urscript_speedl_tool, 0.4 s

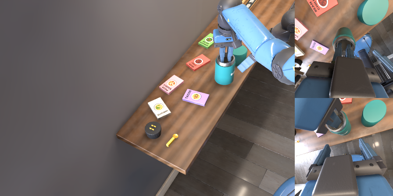R 274 780 831, -47 86 19, 65 19 74, 94. L 197 786 873, 0 100 0, 100 0 -2, 16. Base. Camera 903, -10 74 66, 99 13 0

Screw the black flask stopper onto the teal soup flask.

speedl(in_tool([-0.012, -0.013, 0.044, -0.15, 1.05, -0.26]), a=5) # right
rq_move(0) # right
speedl(in_tool([-0.109, -0.126, -0.069, 0.00, 0.01, -0.83]), a=5) # left
rq_move(103) # left
set_base([0.000, 0.000, 0.000])
